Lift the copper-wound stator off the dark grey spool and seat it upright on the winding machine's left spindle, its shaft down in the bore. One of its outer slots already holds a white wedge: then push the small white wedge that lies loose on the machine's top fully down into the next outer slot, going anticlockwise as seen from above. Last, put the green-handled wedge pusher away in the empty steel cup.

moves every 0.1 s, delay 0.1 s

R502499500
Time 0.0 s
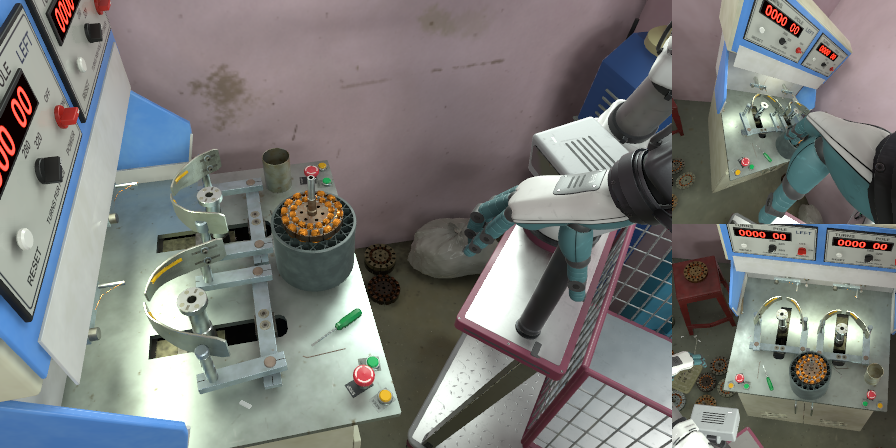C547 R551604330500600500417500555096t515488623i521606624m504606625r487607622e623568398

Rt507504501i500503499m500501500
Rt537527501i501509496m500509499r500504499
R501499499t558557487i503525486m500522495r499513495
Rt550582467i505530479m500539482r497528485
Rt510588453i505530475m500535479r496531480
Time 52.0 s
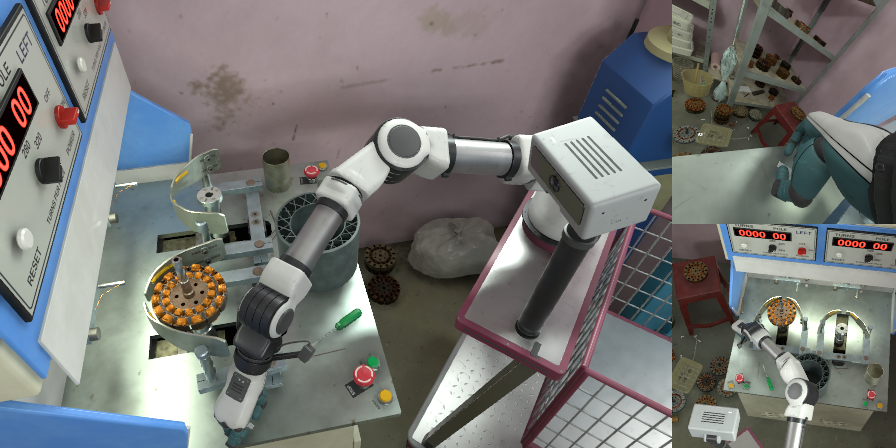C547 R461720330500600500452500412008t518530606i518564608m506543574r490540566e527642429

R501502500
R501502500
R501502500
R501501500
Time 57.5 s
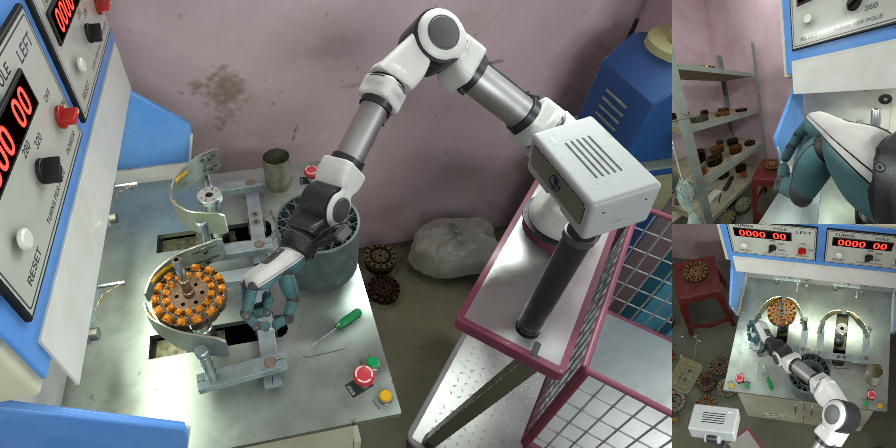C547 R473670351500564423411465472000t517535607i519553608m506543570r490541562e546607470

R500493517487513494500
R500493516487513494500
R498494517486513494500
R497494516487513495500
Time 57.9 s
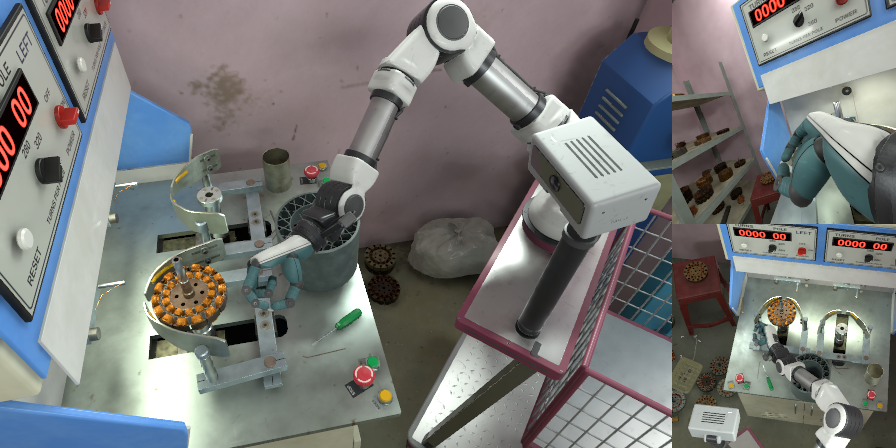C547 R471667359488546412404471499000t517535607i519553608m506543570r490541562e549604472

R497496516487514495500
R498496515487514495500
R496497516487514495500
R495498514488514496500
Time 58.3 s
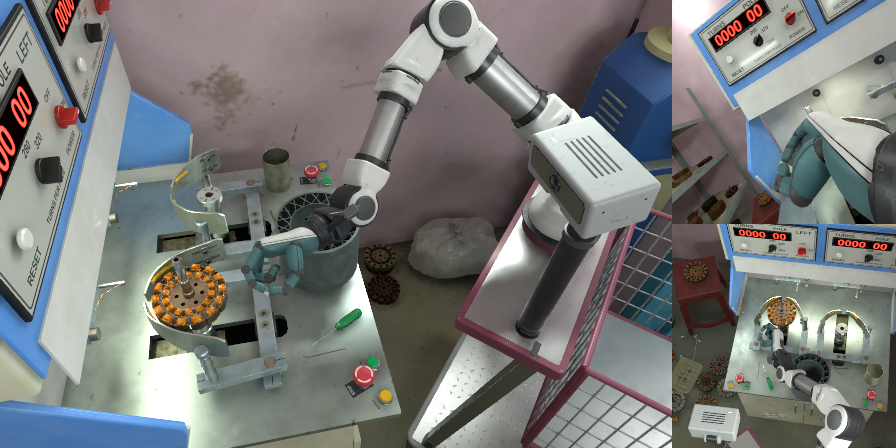C547 R469665365474532409404479519000t517535607i519553608m506543570r490541562e550603473

R495499514488515496500
R494499514488516497500
R493499513488516497500
R493500512489516498500
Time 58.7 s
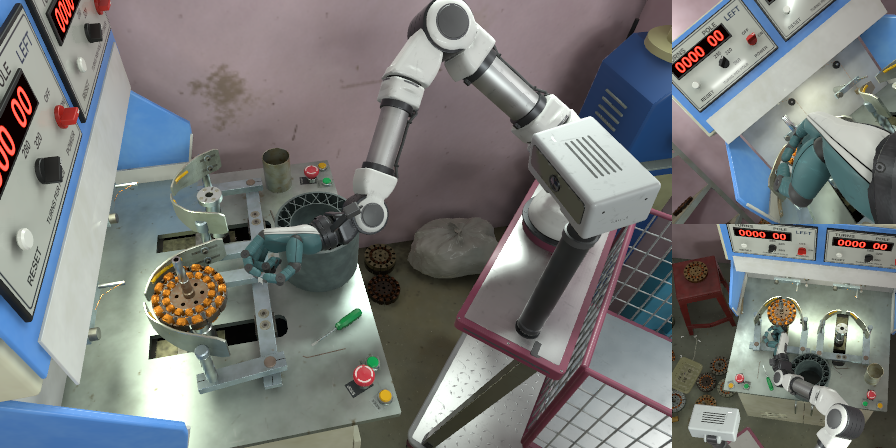C547 R466665371456518412410489543000t517535607i519553608m506543570r490541562e549605472

R492501511489517499500
R491503511489517500500
R489503510490517500500
R489503510490518501500
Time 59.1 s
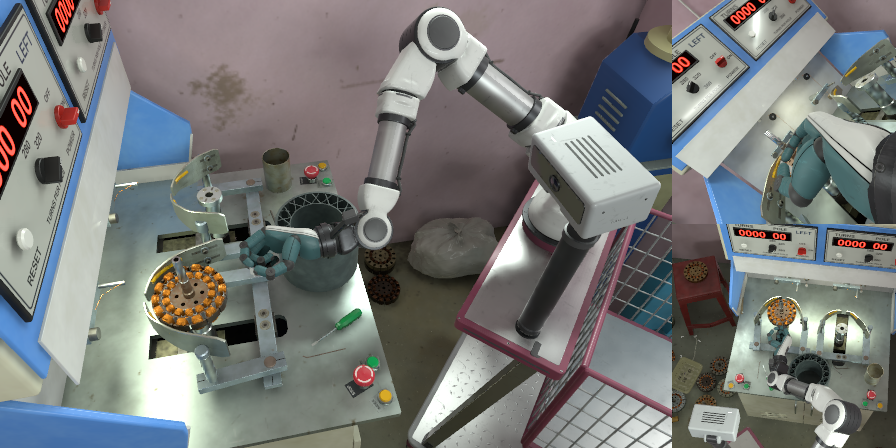C547 R461666376436506423423498564000t517535607i519553608m506543570r490541562e544610468

R489504507491518502500
R488505507492517503500
R486505506492517504500
R485507505492518504500
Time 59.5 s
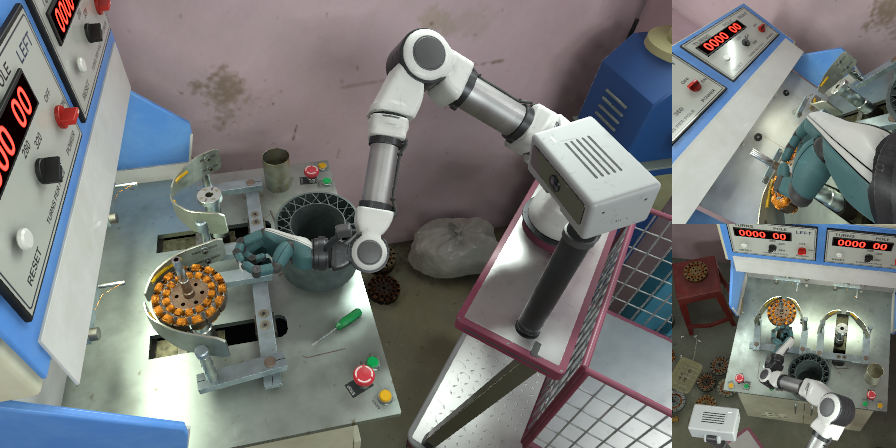C547 R454668381417494444444505582000t517535607i519553608m506543570r490541562e537618461

R485509502494516503500
R486510500495512503500
R489509498497507502500
R492508497
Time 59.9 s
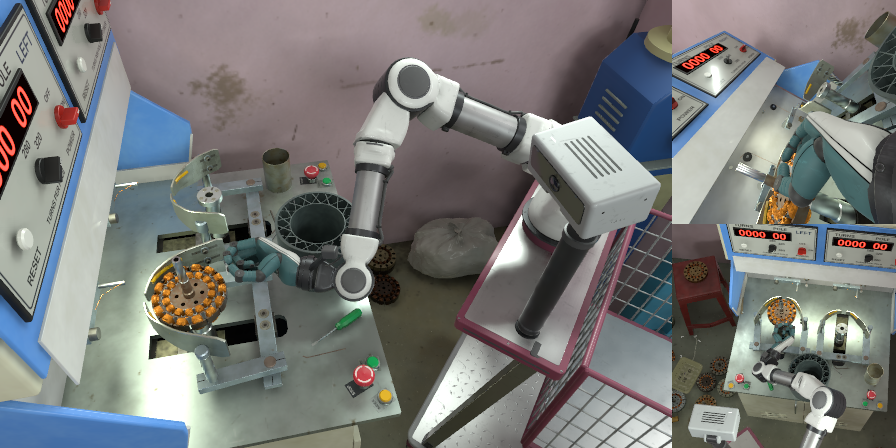C547 R448672381410488457456509590000t517535607i519553608m506543570r490541562e532627453

R496504498500501501500
hold
hold
hold
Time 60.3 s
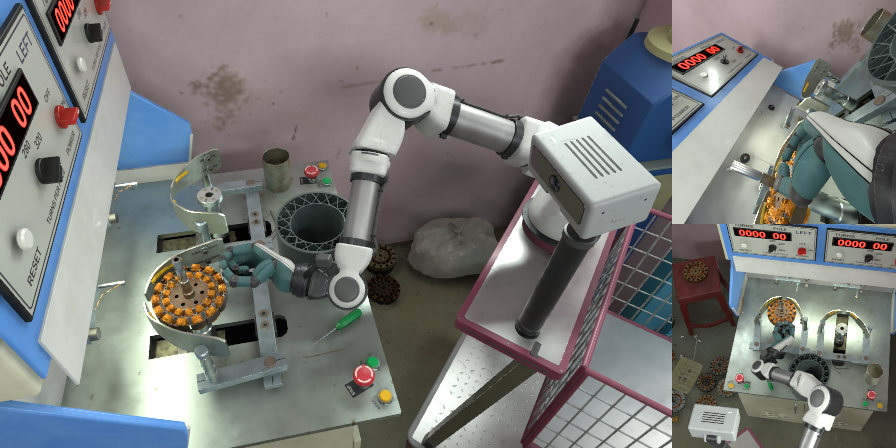C547 R447673381410487458457508590000t517535607i519553608m506543570r490541562e531629452

hold
hold
R500498500
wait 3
R501499500500499499500
R501500500500498498500
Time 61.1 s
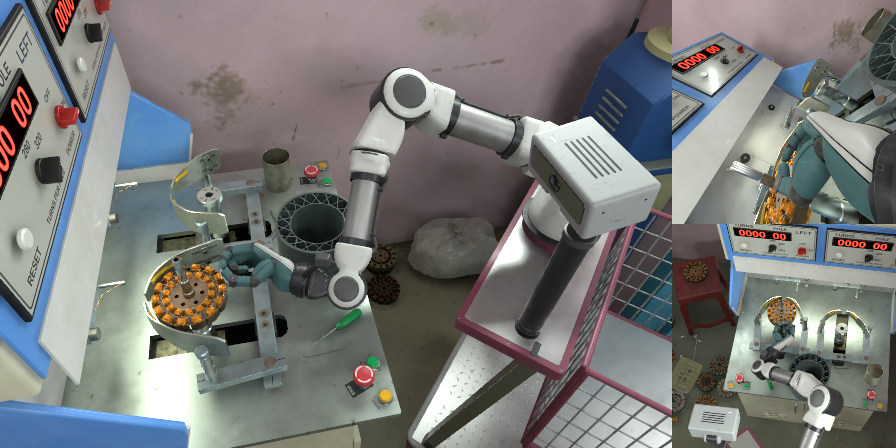C547 R447673381410487458457509590000t517535607i519553608m506543570r490541562e531629452

R501501500500497498500
R502501499500496498500
R501502499
R501502499
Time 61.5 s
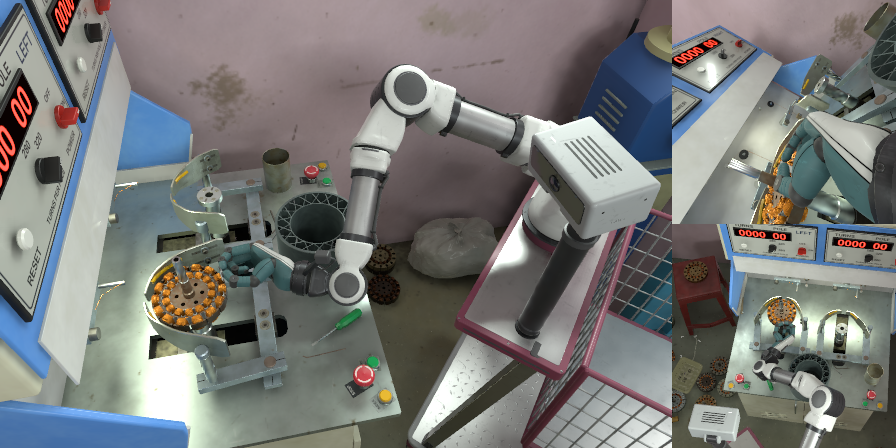C547 R447674381412490454453510588000t517535607i519553608m506543570r490541562e532628454

R500502499
R500500499
R499500499
hold
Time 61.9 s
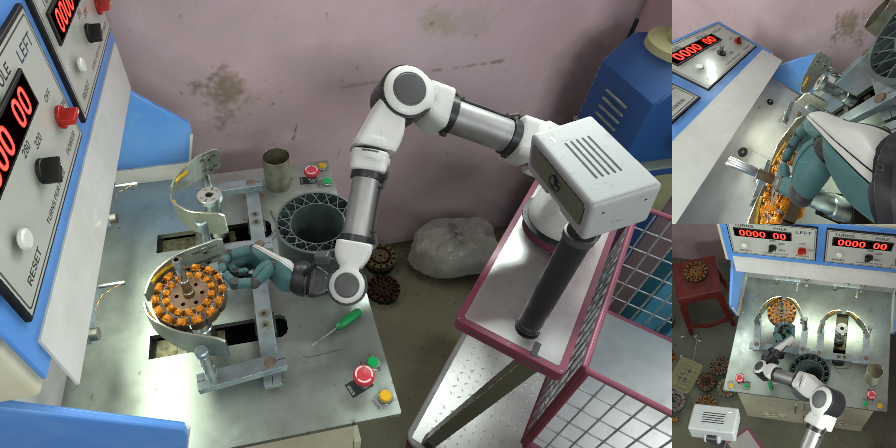C547 R446675381412490454453510588000t517535607i519553608m506543570r490541562e531629454

hold
hold
R501499500500499500500t501504498i501497498m500500499r500500499
Rt501505498i501496498m500500497r500500498
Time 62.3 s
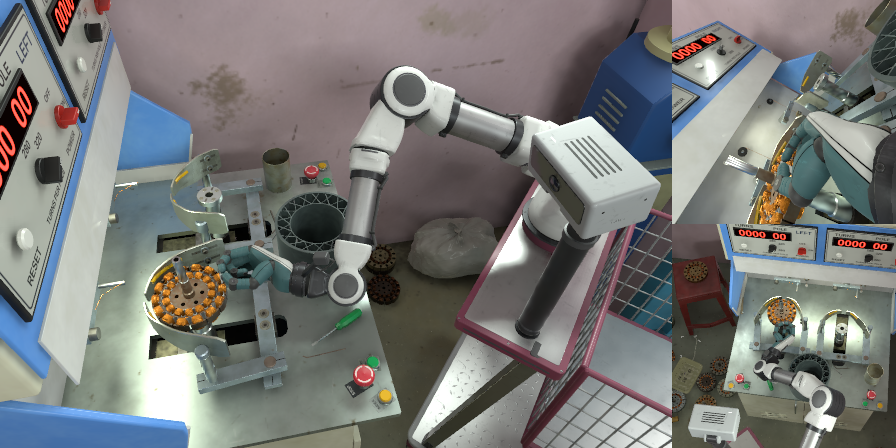C547 R446675381412490453453510587000t517535607i519553608m506543570r490541562e531629454

R501499500r500500497
R501500500t500505497m500500497
R502501500m500500497r500501498
R502501500m500501498r500501498
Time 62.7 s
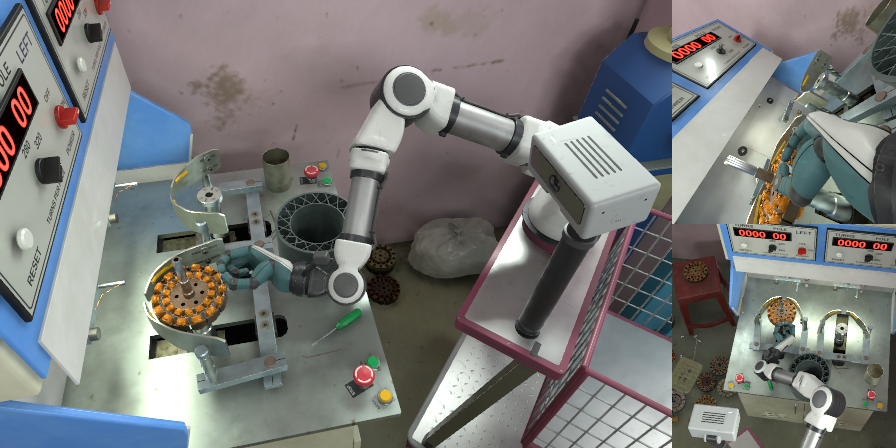C547 R446676381412490453452510587000t518535607i519553608m506543567r490541559e531629454

hold
R501500500
hold
hold
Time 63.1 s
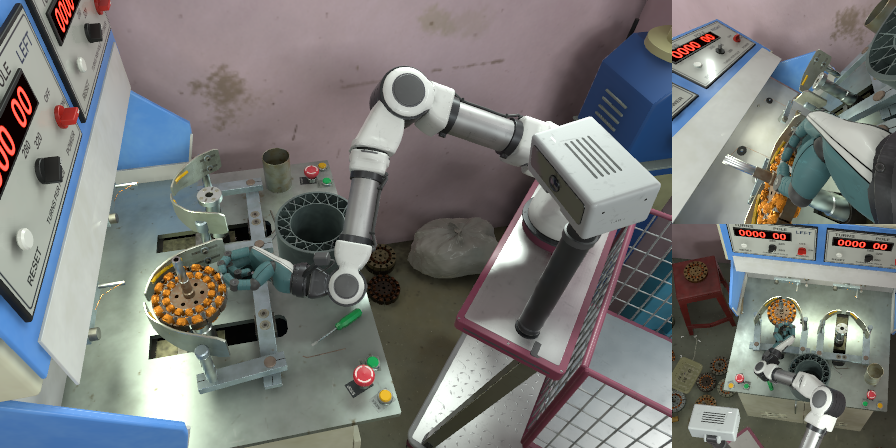C547 R446677381412490453452510587000t518538605i520551607m506544565r490542558e531630454

Rt500503499i500498499m500500499
Ri500498499
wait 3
R502497500t500504499i500497499
R503495501501500499500t500501500i500499500
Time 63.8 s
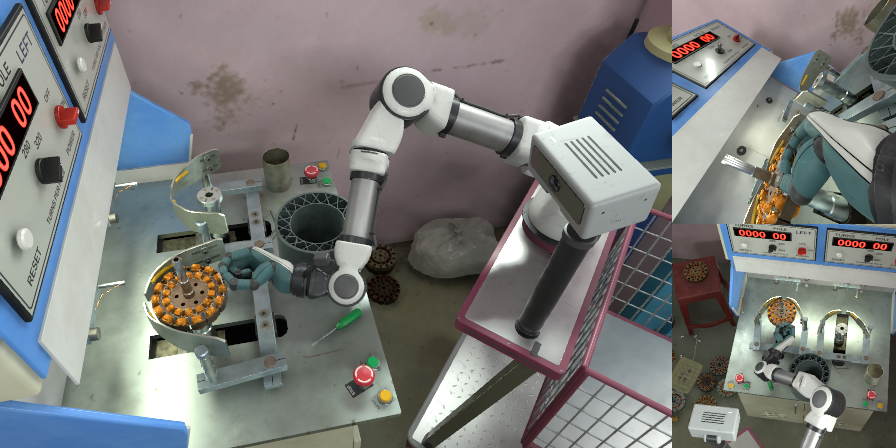C547 R446677381412490453452510587000t518539605i519551607m507544564r490542558e531630454

R502492500502500497500m500500501r500500501
R499491499502500496500t500501500i500498499m500500502r500500502
R497490498502500495500m500500503
R497490498503500495500
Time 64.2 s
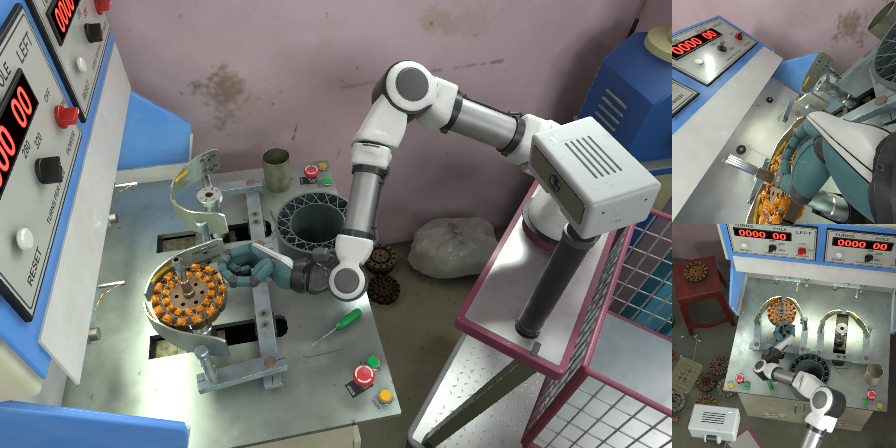C547 R446674381412496453453510587000t517539606i519551607m507544566r490542559e533626455

R497493497502500496500r500499501
R497496497m500500501
R498498498
hold
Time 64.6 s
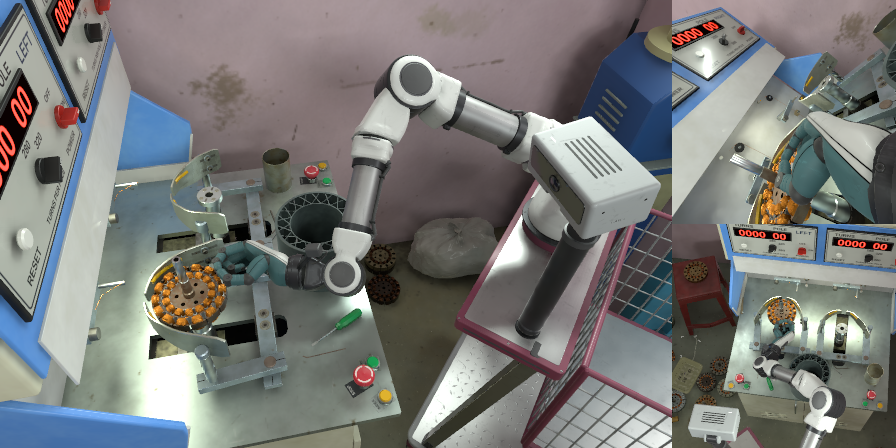C547 R444673380412500453453511588000t517539606i519551607m507544568r490541560e533624454

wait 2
R501499500
R501500500
R501501500
R501502499
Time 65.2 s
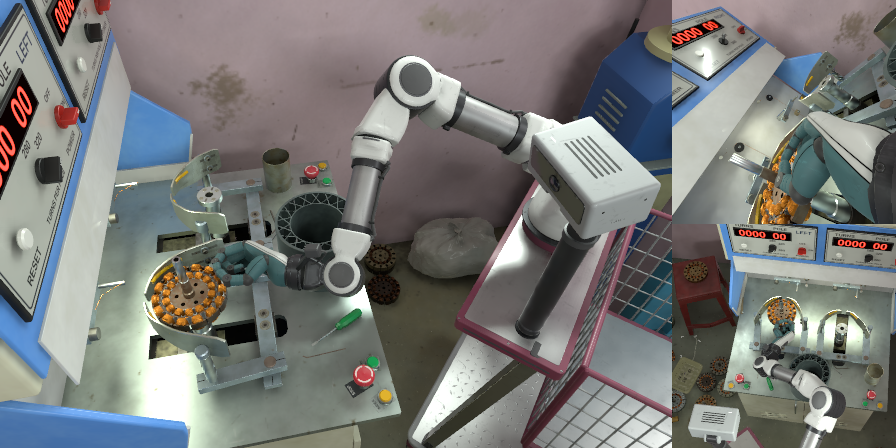C547 R444673380412500453453510588000t517539606i519551607m507544568r490541560e533624454

R501502499
R502502499
R502502499
R501504499t500504498i500497498
